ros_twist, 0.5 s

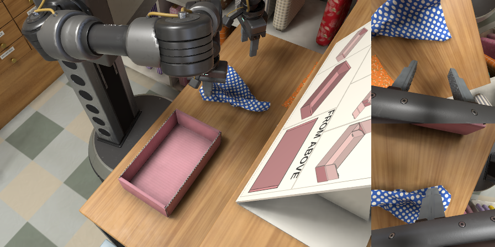R 393 -85 59, 0 0 -100, -98 -19 0, 0. L 466 85 120, 0 1 -100, -63 78 0, 60. Base. Camera 647 -710 887, -27 49 -83, 92 38 -8

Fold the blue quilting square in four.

right_twist: {linear: {x: -0.002, y: 0.019, z: -0.052}, angular: {x: 0.00, y: 0.00, z: -0.40}}
right_gripper: {position: 0.000}
left_twist: {linear: {x: -0.008, y: -0.003, z: -0.015}, angular: {x: -0.01, y: 0.00, z: 0.36}}
left_gripper: {position: 0.054}
cmd_vel: {linear: {x: 0.000, y: 0.000}, angular: {z: 0.000}}
